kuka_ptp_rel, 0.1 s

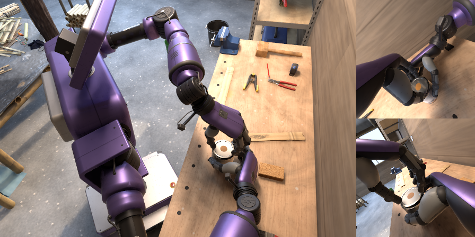R joints 101 103 -118 127 147 -31 -11, 486 -383 79, -16 86 -49, 98 18 -1, 96, tips 27 19 218, 36 139 220, 7 143 219, -22 142 212, -48 156 191. L joints 108 -16 -90 94 67 -71 72, 483 -394 150, 1 -1 -100, -71 70 -1, 72, tips 25 -31 218, 37 -127 220, 7 -133 220, -22 -122 213, -48 -126 191. Torso joints 412. Camera 98 -839 1086, 23 58 -78, 89 -46 -8

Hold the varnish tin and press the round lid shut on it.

R: GRIP(81.3)
L: PTP_REL {A1 0.41, A2 -0.25, A3 0.62, A4 -0.68, A5 0.86, A6 -0.80, A7 -0.22}
L: GRIP(57.5)
